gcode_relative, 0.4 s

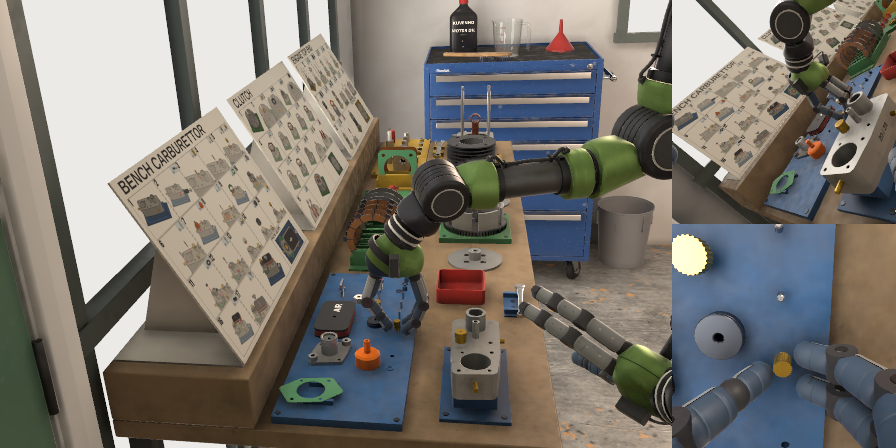R 549 -165 20, 0 0 -100, -99 11 0, 13, tips 0 -15 145, 12 15 146, -12 15 147. L 380 136 163, 56 -83 6, -51 -40 -76, 126, tips 0 75 145, 12 -74 147, -12 -74 147. Base. Camera 622 869 608, 1 -93 -37, -100 1 -6

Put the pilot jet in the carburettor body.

T1 G91 G1 X0.0 Y0.0 Z0.0 A0.0 B0.0 C0.0 S1.4
T1 M100 (thumb) 0.0 5.1 0.0
T1 M100 (index) 0.0 -4.8 0.1
T1 M100 (middle) 0.0 -6.2 0.1
